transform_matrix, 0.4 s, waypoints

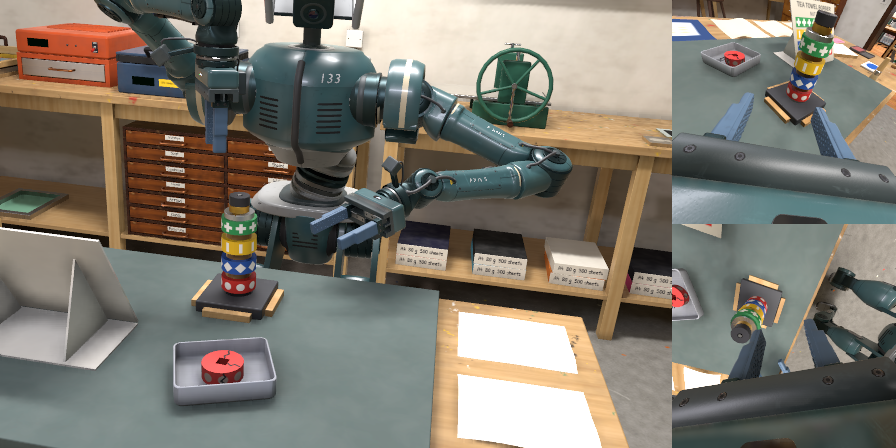R 465 -64 276, 1 -1 -100, -85 -52 -1, 48. L 445 132 131, 69 -67 -25, -70 -72 -1, 70. Base. Camera 1483 294 546, -93 -14 -35, -17 98 6
right matrix: 0.522 -0.853 0.010 0.465 -0.853 -0.523 -0.006 -0.064 0.010 -0.005 -1.000 0.276; gripper: 0.048
left matrix: 0.174 -0.699 0.694 0.445 -0.182 -0.716 -0.674 0.132 0.968 -0.009 -0.252 0.131; gripper: 0.070
base: 0.000 0.000 0.000

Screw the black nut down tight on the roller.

right matrix: 0.527 -0.850 0.005 0.461 -0.850 -0.527 -0.009 -0.068 0.010 0.001 -1.000 0.277
left matrix: 0.173 -0.706 0.687 0.447 -0.183 -0.709 -0.681 0.132 0.968 -0.008 -0.251 0.130
